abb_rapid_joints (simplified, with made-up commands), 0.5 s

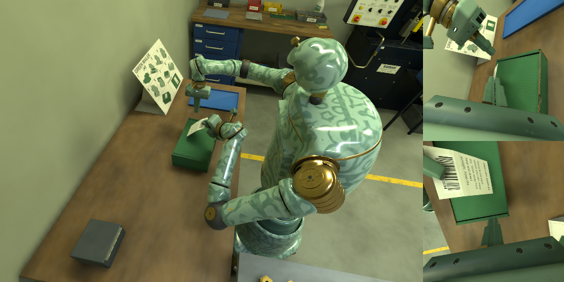R joints 77 48 -57 104 128 -123 5, 501 -227 949, 0 20 -98, 100 -3 0, 0. L joints 58 11 -71 125 37 -92 7, 440 -116 971, 64 -61 -47, -57 3 -82, 0. Torso joints 269. Base. Camera 345 559 1609, 6 -67 -74, -98 -16 7
T_ROB_R: MoveAbsJ [76.7,48.3,-56.9,104.2,127.7,-122.8,5.4], v10, fine, tool0;
T_ROB_R: g_MoveTo 0.0;
T_ROB_L: MoveAbsJ [58.2,10.9,-71.2,125.2,37.0,-91.9,6.6], v10, fine, tool0;
T_ROB_L: g_MoveTo 0.2;
Set_torso [268.8];
Set_base [0.0,0.0,0.0];

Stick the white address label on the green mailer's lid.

T_ROB_R: MoveAbsJ [76.7,43.3,-59.7,106.1,123.9,-120.4,11.2], v100, fine, tool0;
T_ROB_L: MoveAbsJ [55.9,12.1,-73.6,124.3,32.2,-88.0,6.0], v50, fine, tool0;
T_ROB_L: g_MoveTo 0.0;
Set_base [0.1,0.0,0.0];
